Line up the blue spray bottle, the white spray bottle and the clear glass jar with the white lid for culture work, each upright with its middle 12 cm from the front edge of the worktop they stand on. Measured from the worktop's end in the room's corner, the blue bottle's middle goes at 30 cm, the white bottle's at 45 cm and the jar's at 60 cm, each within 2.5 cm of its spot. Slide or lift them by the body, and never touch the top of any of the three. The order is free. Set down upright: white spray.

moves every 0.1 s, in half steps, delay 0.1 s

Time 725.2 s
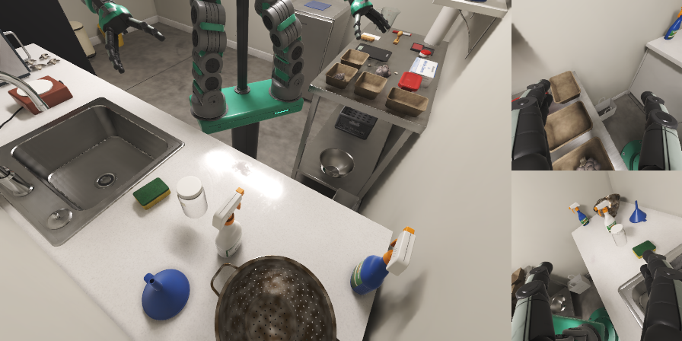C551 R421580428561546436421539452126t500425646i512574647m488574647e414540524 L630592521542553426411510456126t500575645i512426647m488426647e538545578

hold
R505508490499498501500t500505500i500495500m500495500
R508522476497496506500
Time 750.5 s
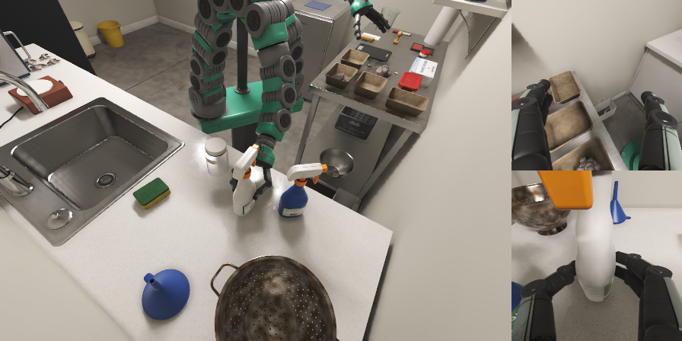C551 R501644354464546419409501541044t500469645i512531646m488530646e511559443 L630592521542553426411509456126t500575645i512426647m488426647e538545578

R521508568e521500546
R516510551e515504530
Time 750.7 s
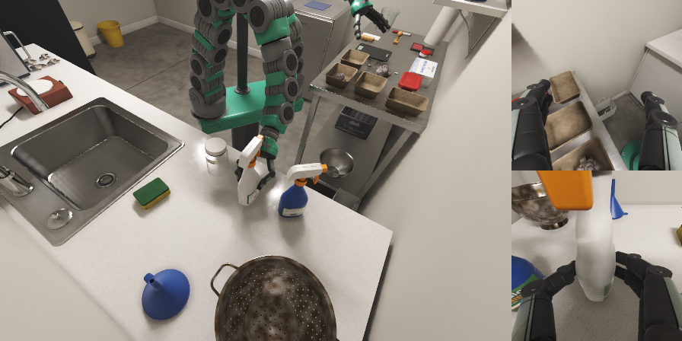C551 R504644363464545418409501541044t500469645i512531646m488530646e513558450 L630592521542553426411509456126t500575645i512426647m488426647e538545578

R510510534e509504516
R505504517e506502506
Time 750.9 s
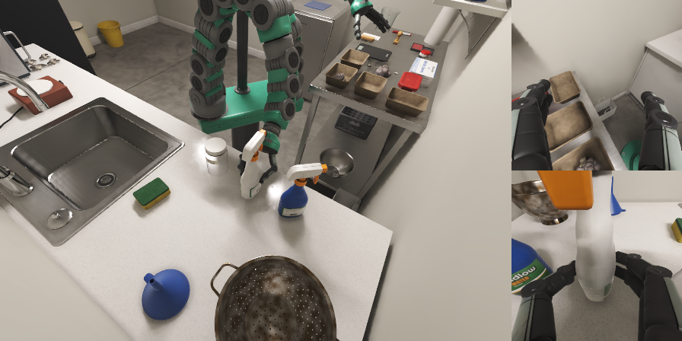C551 R505645369464545419409501541044t500469645i512531646m488530646e515558453 L630592521542553426411509456126t500575645i512426647m488426647e538545578

hold
hold
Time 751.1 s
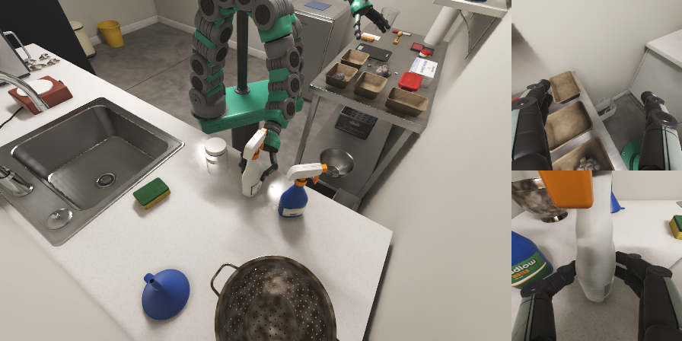C551 R506646371464546419409500541044t500469645i512531646m488530646e516559454 L630592521542553426411509456126t500575645i512426647m488426647e538545578

hold
R500506500
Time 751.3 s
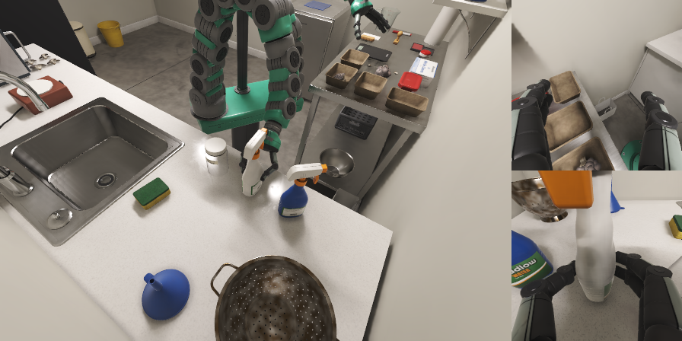C551 R506646371464546419409500541044t500469645i512531646m488530646e516559454 L630592521542553426411509456126t500575645i512426647m488426647e538545578

R500512500
R500512500
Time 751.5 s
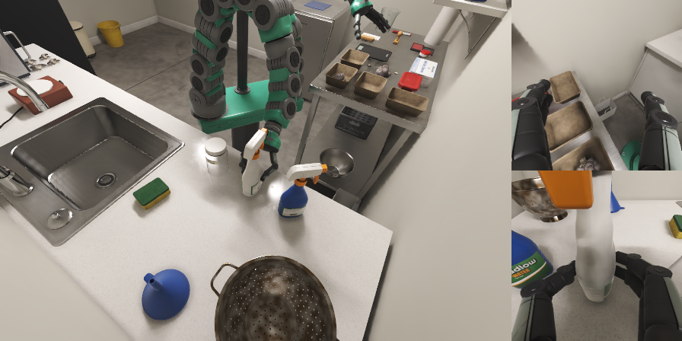C551 R506646371464546419409500541044t500469645i512531646m488530646e516559454 L630592521542553426411509456126t500575645i512426647m488426647e538545578

R500508500
hold
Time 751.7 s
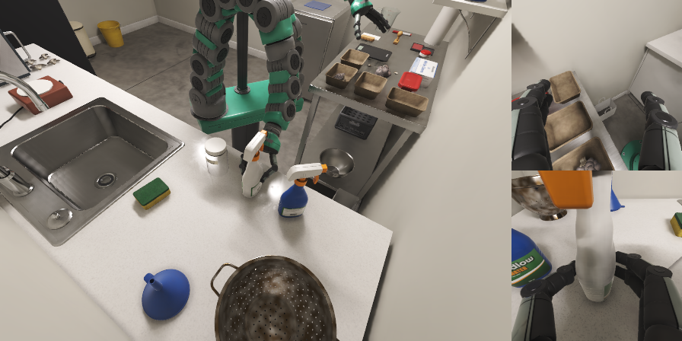C551 R506648371464546419409500541044t500469645i512531646m488530646e517560454 L630592521542553426411510456126t500575645i512426647m488426647e538545578

R501500501
hold
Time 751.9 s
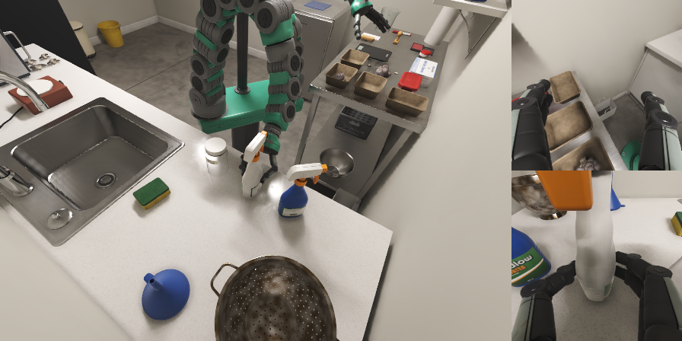C551 R506649371464546419409500541044t500469645i512531646m488530646e517561454 L630592521542553426411509456126t500575645i512426647m488426647e538545578

hold
R500500500t500522493i500481495m500481495
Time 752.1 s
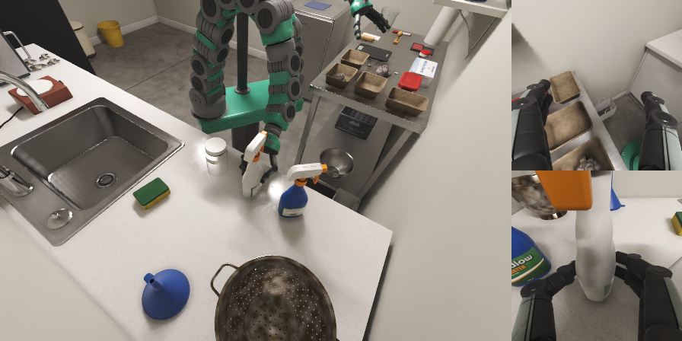C551 R506649371464546419409500541044t500469645i512531646m488530646e517561454 L630592521542553426411509456126t500575645i512426647m488426647e538545578

R500498500t500508499i500493499m500494499
Rt500499500i500501500m500501500
Rt500499500i500501500m500501500
Rt500499500i500502500m500502500
Rt500499500i500502500m500502500
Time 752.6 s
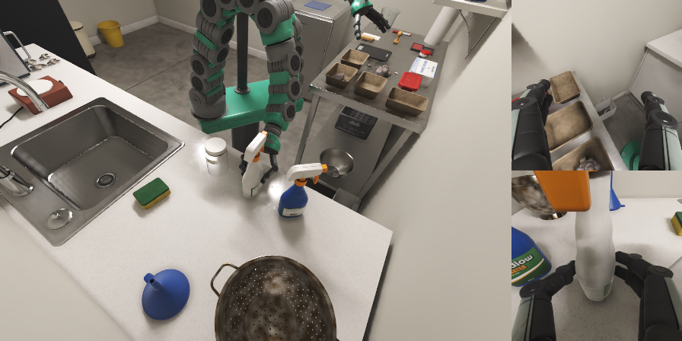C551 R506648371464546419409500541049t500466645i512533647m488532647e517561454 L630592521542553426411509456126t500575645i512426647m488426647e538545578

Rt500495500i500506500m500507500
Rt500487500i500510500m500511500
Rt500484500i500515500m500516500
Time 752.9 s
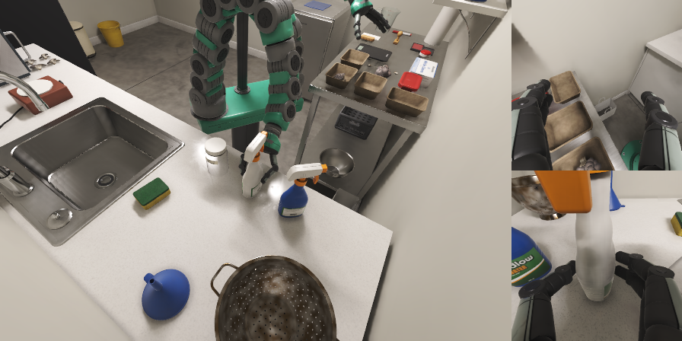C551 R506648371464546419409500541052t500465645i512535647m488534647e517561454 L630592521542553426411509456126t500575645i512426647m488426647e538545578

R500498503t500498500i500501500m500502500
R505492511t500498500i500503500m500503500
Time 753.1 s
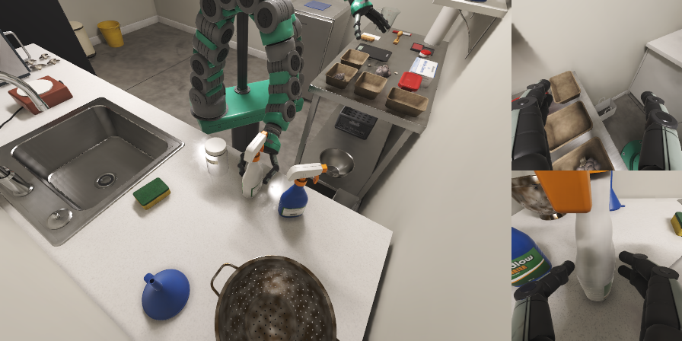C551 R506648371464546419409500541069t500456645i512542647m488542647e517561454 L630592521542553426411509456126t500575645i512426647m488426647e538545578

R511484523t500495500i500505500m500505500
R517474539t500487500i500513500m500513500
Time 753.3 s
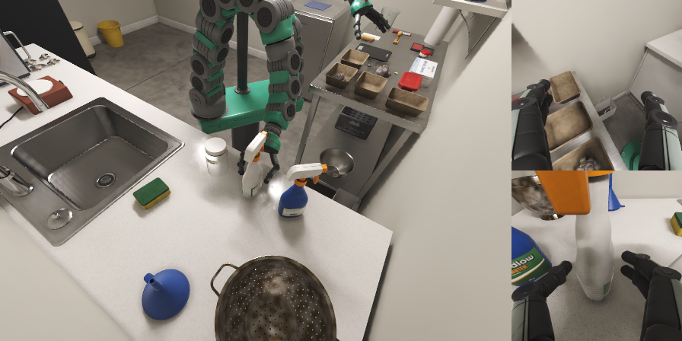C551 R507648372464546419409501541070t500456645i512543647m488543647e517560454 L630592521542553426411509456126t500575645i512426647m488426647e538545578

R524462552t500486500i500515500m500515500
R528452562
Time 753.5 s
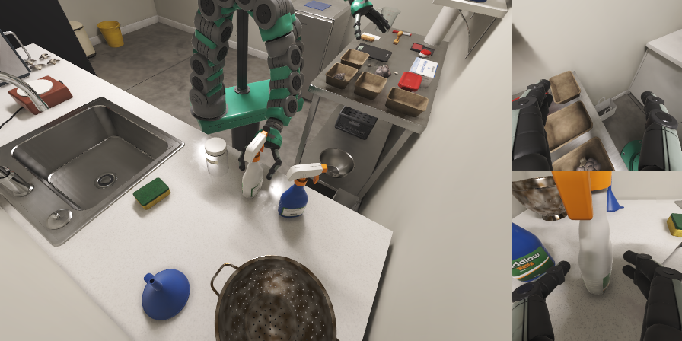C551 R508645375464545419409500541082t500450646i512549647m488549647e516558457 L630592521542553426411509456126t500575645i512426647m488426647e538545578

R529444566
R531442567
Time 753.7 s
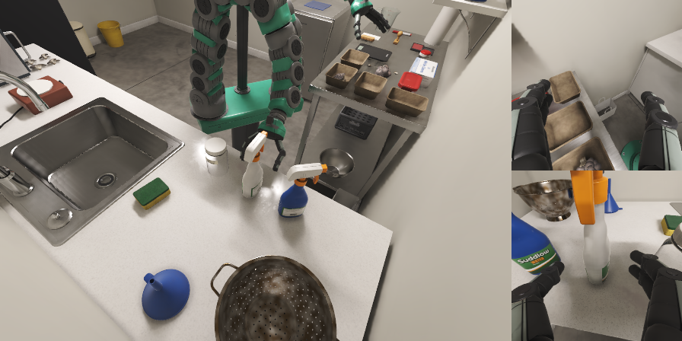C551 R511640382464546419409501541098t500442646i512557647m488557647e513554461 L630592521542553426411509456126t500575645i512426647m488426647e538545578

R528440564
R524442557e482468539
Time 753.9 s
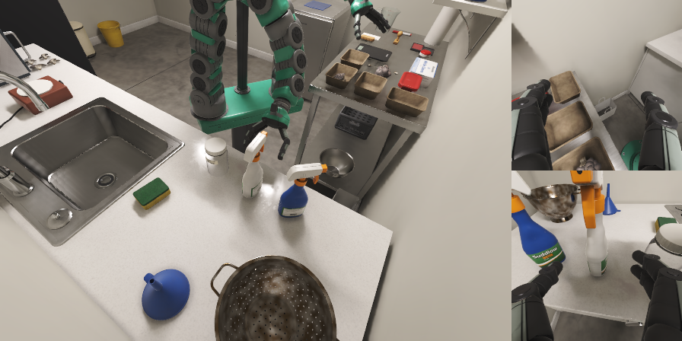C551 R515634389464546419409501541101t500440646i512559647m488559647e510549466 L630592521542553426411509456126t500575645i512426647m488426647e538545578

R520454547
R515464536
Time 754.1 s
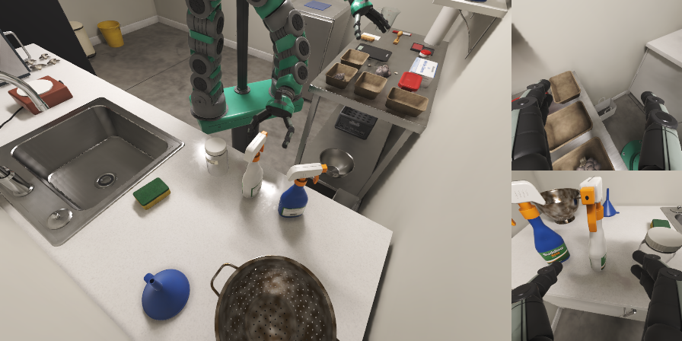C551 R517627395464546419409501541101t500440645i512559647m488559647e507545470 L630592521542553426411509456126t500575645i512426647m488426647e538545578

R511476523
R505488511
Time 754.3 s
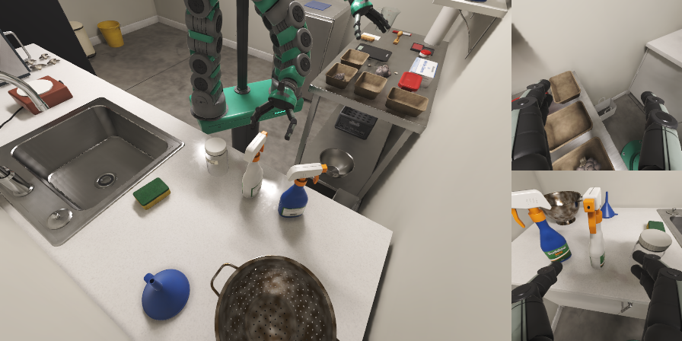C551 R519623399464546419409500541102t500440645i512559647m488559647e506543472 L630592521542553426411509456126t500575645i512426647m488426647e538545578

hold
hold
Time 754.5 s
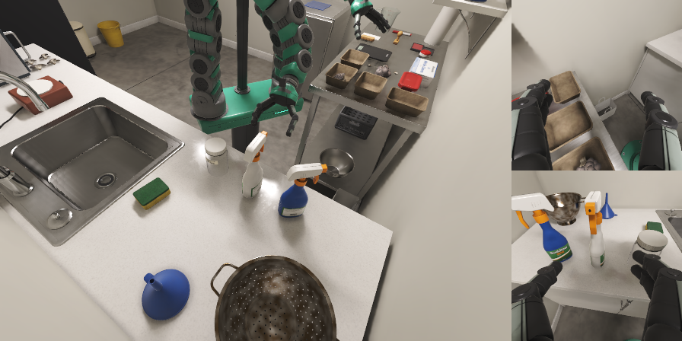C551 R520622401464546419409500541102t500440645i512559647m488559647e506543473 L630592521542553426411509456126t500575645i512426647m488426647e538545578

hold
hold
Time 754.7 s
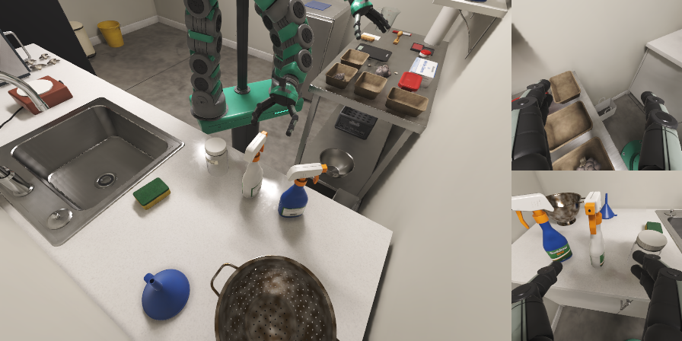C551 R520622401464546419409500541102t500440645i512559647m488559647e506543473 L630592521542553426411509456126t500575645i512426647m488426647e538545578

hold
hold
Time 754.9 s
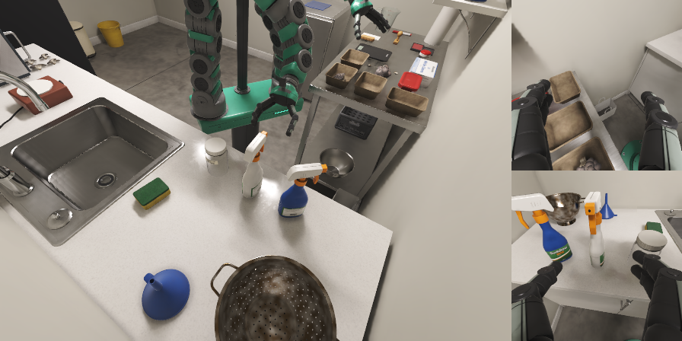C551 R520622401464546419409500541102t500440645i512559647m488559647e506543473 L630592521542553426411509456126t500575645i512426647m488426647e538545578

hold
hold
